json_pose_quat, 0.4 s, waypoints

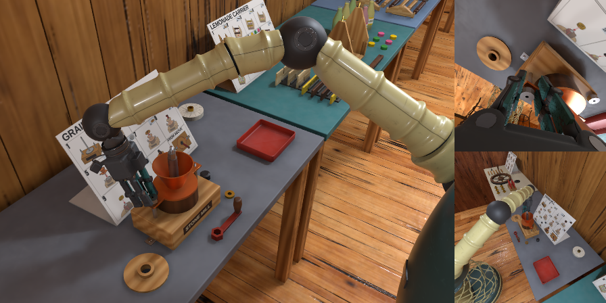R 842 -18 147, -31 -3 -95, 12 -99 -1, 26. Base. Camera 398 615 903, 25 -73 -63, -95 -33 0
{"arm": {"position": [0.842, -0.018, 0.147], "rotation": [0.007, 0.986, 0.062, -0.158], "gripper": 0.026}, "base": [0.000, 0.000, 0.000]}

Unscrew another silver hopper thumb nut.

{"arm": {"position": [0.839, -0.012, 0.147], "rotation": [0.031, 0.963, 0.216, -0.155], "gripper": 0.000}}
